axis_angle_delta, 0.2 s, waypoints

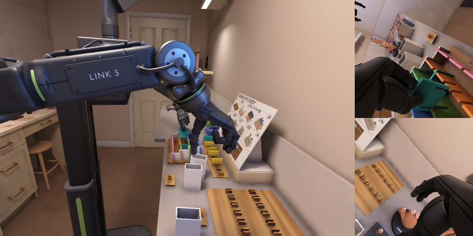R 302 -469 322, 0 0 -100, 100 0 0, 65, tips 13 1 105, 20 78 106, 5 78 105, -8 34 56, -18 33 50. L 403 94 142, 29 -16 -94, 24 97 -9, 0, tips 12 -34 104, 18 -45 105, 5 -45 105, -8 -36 47, -18 -35 43. Base. Camera 146 -783 497, 23 93 -30, 97 -22 4

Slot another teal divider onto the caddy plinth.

right position: 0.0 0.0 -0.1; gripper: 6.5; thumb: 0.0 0.0 0.0; ring: 0.0 0.1 -0.1; little: 0.1 0.0 0.0
left position: 0.0 0.0 -1.2; rotation: 0.02 -0.26 0.97 0.7; thumb: 0.2 -2.9 -1.6; index: -0.2 1.6 -0.8; middle: -0.1 1.4 -0.9; ring: 0.0 0.0 0.0; little: 0.0 0.0 0.0
base: 0.1 0.0 0.0
